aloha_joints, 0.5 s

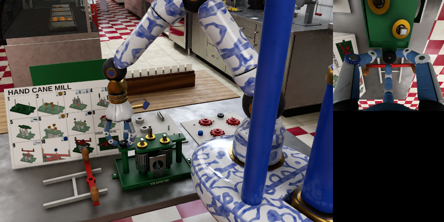R joints -25 31 17 109 -13 44 -86, 398 270 144, -2 -2 -100, -72 69 0, 38, tips 0 -27 147, 24 13 147, -24 13 147. Torso joints 581. Base. Camera -417 630 689, 75 -49 -44, -55 -83 -1
[-0.440, 0.540, 0.297, 1.899, -0.226, 0.765, -1.508, 0.27, 0.000, -0.027, 0.147, 0.024, 0.013, 0.147, -0.024, 0.013, 0.147, 0.581, 0.000, 0.000, 0.000]

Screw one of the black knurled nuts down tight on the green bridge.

[-0.284, 0.594, 0.519, 1.908, -0.450, 0.775, -2.346, 0.18, 0.000, -0.020, 0.147, 0.019, 0.011, 0.147, -0.017, 0.010, 0.147, 0.582, 0.000, 0.000, 0.000]
